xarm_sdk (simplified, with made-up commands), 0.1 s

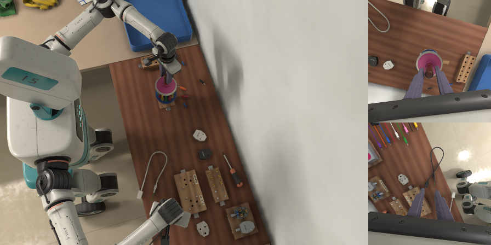R 410 -410 231, 0 1 -100, -88 48 0, 29. L 499 171 235, 0 0 -100, -46 89 0, 32. Base. Camera 366 -513 1514, 12 34 -93, 98 -19 6
right.set_servo_cartesian([410.4, -410.0, 230.6, 180.0, 0.4, -118.5])
right.set_gripper_position(194)
left.set_servo_cartesian([499.3, 171.2, 234.9, 179.9, 0.0, -152.3])
left.set_gripper_position(211)
base.move(0.0, 0.0, 0.0)

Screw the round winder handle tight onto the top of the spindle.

right.set_servo_cartesian([410.5, -409.8, 230.7, 180.0, 0.4, -118.5])
left.set_servo_cartesian([499.4, 171.1, 235.1, 179.9, 0.0, -124.8])
base.move(0.0, 0.1, 0.0)
